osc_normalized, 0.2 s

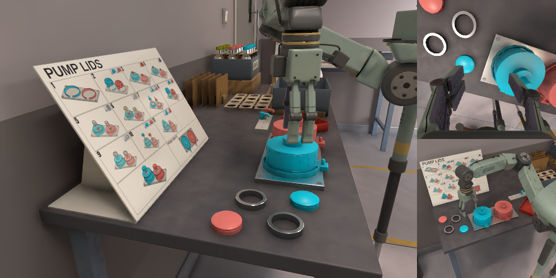R 569 251 131, 0 0 -100, 3 -100 0, 72. Base. Camera 712 797 315, 4 -94 -35, -100 -3 -2

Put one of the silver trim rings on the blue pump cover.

[0.048, 0.188, -0.115, -0.006, 0.012, -0.062, -0.21, 0.000, 0.000, 0.000]
